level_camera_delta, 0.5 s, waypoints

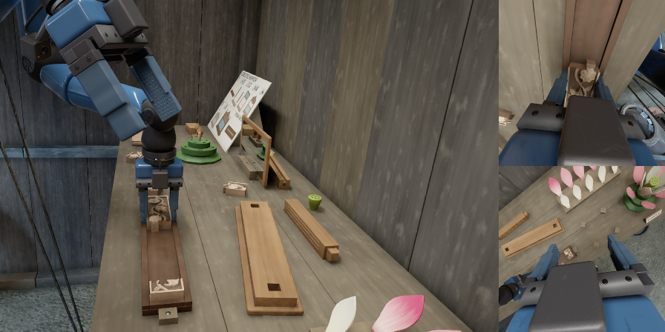R -102 94 433, 56 82 -10, -18 0 -98, 94. L -166 390 791, 0 100 0, -97 0 -26, 51. Base. Camera 423, 3 31 95, 100 -8 0

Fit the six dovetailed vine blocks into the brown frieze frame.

R500500500 L500501500500500500517 B500500500
